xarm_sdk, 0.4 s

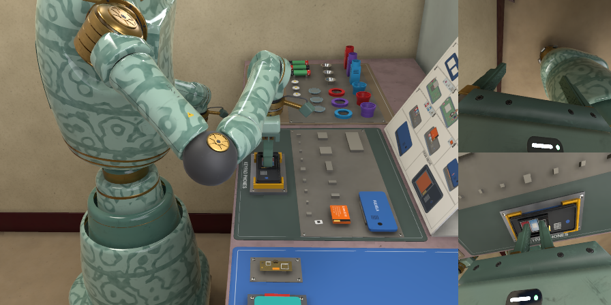R 387 -170 834, -1 -1 -100, 0 -100 1, 19. L 169 309 570, -1 -1 -100, 1 -100 1, 110. Base. Camera 366 -1147 1433, -6 86 -51, 100 5 -4
right.set_servo_cartesian([386.8, -170.2, 834.4, 179.4, 0.5, -0.2])
right.set_gripper_position(143)
left.set_servo_cartesian([169.3, 308.8, 570.3, 179.6, 0.4, 0.7])
left.set_gripper_position(850)
base.move(0.0, 0.0, 0.0)

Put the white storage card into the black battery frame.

right.set_servo_cartesian([395.7, -187.9, 855.4, 179.4, 0.5, 1.1])
right.set_gripper_position(166)
